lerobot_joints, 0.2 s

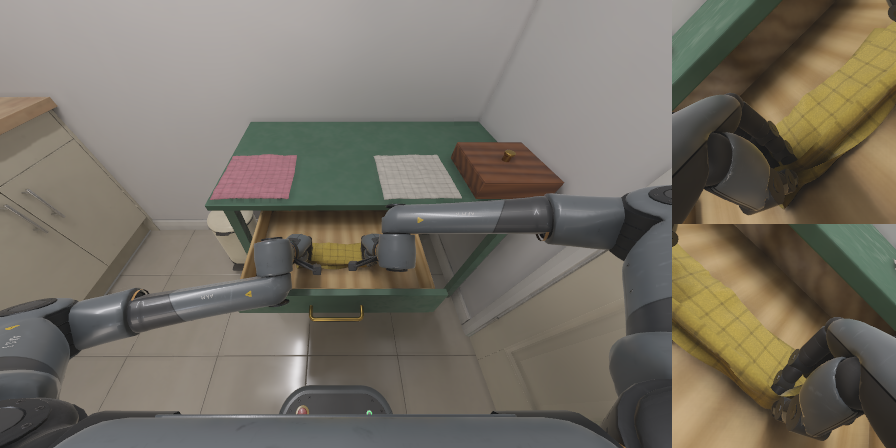R joints 72 61 -90 116 -141 57 -97, 485 -95 710, -1 0 -100, 99 12 -1, 0, tips 14 41 122, 24 50 123, 6 45 64, -14 43 57. L joints 32 56 -69 125 11 -67 75, 486 92 708, 2 -1 -100, -99 16 -2, 0, tips 17 -43 121, 25 -59 125, 6 -60 124, -13 -54 121. Torso joints 534. Base. Head 0 49. Camera 128 0 1286, 66 0 -75, 0 -100 0
{"right_j1.pos": 71.6, "right_j2.pos": 61.5, "right_j3.pos": -89.9, "right_j4.pos": 115.9, "right_j5.pos": -141.4, "right_j6.pos": 57.5, "right_j7.pos": -96.8, "right_grip.pos": 0, "right_thumb_x.pos": 13.8, "right_thumb_y.pos": 40.6, "right_thumb_z.pos": 121.9, "right_index_x.pos": 23.8, "right_index_y.pos": 50.4, "right_index_z.pos": 123.4, "right_middle_x.pos": 5.6, "right_middle_y.pos": 45.0, "right_middle_z.pos": 63.8, "right_ring_x.pos": -13.5, "right_ring_y.pos": 42.6, "right_ring_z.pos": 57.0, "left_j1.pos": 32.2, "left_j2.pos": 56.1, "left_j3.pos": -68.7, "left_j4.pos": 124.7, "left_j5.pos": 11.3, "left_j6.pos": -66.9, "left_j7.pos": 75.4, "left_grip.pos": 0, "left_thumb_x.pos": 17.4, "left_thumb_y.pos": -43.4, "left_thumb_z.pos": 121.2, "left_index_x.pos": 24.5, "left_index_y.pos": -58.6, "left_index_z.pos": 125.0, "left_middle_x.pos": 5.6, "left_middle_y.pos": -59.5, "left_middle_z.pos": 123.6, "left_ring_x.pos": -13.2, "left_ring_y.pos": -53.8, "left_ring_z.pos": 121.4, "t1.pos": 533.6, "forward.pos": 0.0, "left.pos": 0.0, "turn_left.pos": 0.0, "pan.pos": 0.0, "tilt.pos": 48.7}

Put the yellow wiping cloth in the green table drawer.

{"right_j1.pos": 71.6, "right_j2.pos": 61.5, "right_j3.pos": -89.9, "right_j4.pos": 115.9, "right_j5.pos": -141.4, "right_j6.pos": 57.4, "right_j7.pos": -96.8, "right_grip.pos": 2, "right_thumb_x.pos": 16.8, "right_thumb_y.pos": 30.1, "right_thumb_z.pos": 123.4, "right_index_x.pos": 24.8, "right_index_y.pos": 62.4, "right_index_z.pos": 124.8, "right_middle_x.pos": 5.6, "right_middle_y.pos": 44.9, "right_middle_z.pos": 72.1, "right_ring_x.pos": -13.5, "right_ring_y.pos": 41.5, "right_ring_z.pos": 64.7, "left_j1.pos": 32.2, "left_j2.pos": 56.1, "left_j3.pos": -68.7, "left_j4.pos": 124.7, "left_j5.pos": 11.4, "left_j6.pos": -66.9, "left_j7.pos": 75.4, "left_grip.pos": 16, "left_thumb_x.pos": 17.0, "left_thumb_y.pos": -28.8, "left_thumb_z.pos": 123.2, "left_index_x.pos": 25.0, "left_index_y.pos": -65.6, "left_index_z.pos": 124.5, "left_middle_x.pos": 5.6, "left_middle_y.pos": -66.1, "left_middle_z.pos": 124.5, "left_ring_x.pos": -14.2, "left_ring_y.pos": -64.1, "left_ring_z.pos": 120.9, "t1.pos": 533.6, "forward.pos": 0.2, "left.pos": 0.0, "turn_left.pos": 0.0, "pan.pos": -0.1, "tilt.pos": 48.7}
